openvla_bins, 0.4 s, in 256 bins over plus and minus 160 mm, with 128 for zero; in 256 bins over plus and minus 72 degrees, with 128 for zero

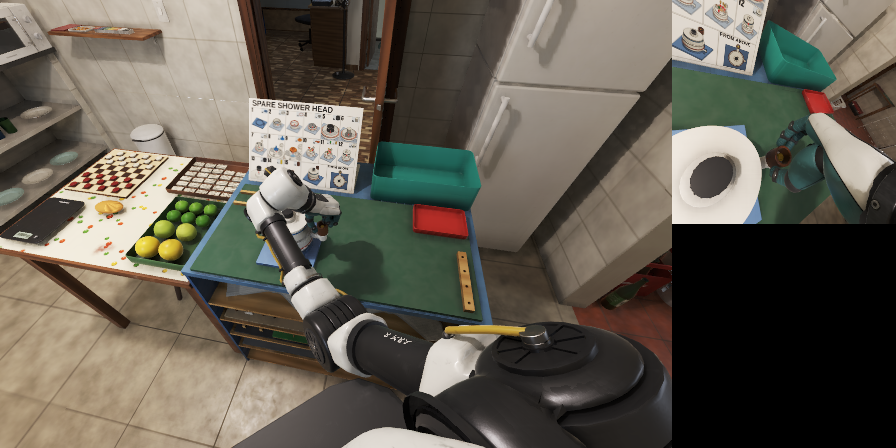R -39 4 783, -1 69 73, 80 -43 42, 31, tips 16 23 124, 24 69 125, 6 70 125, -9 40 58, -21 40 53. Base. Camera 701, 0 -68 -73

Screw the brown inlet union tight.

128 128 128 128 72 68 101 128 128 128 128 129 128 128 129 128 128 128 130 128 128 132 128 128 128
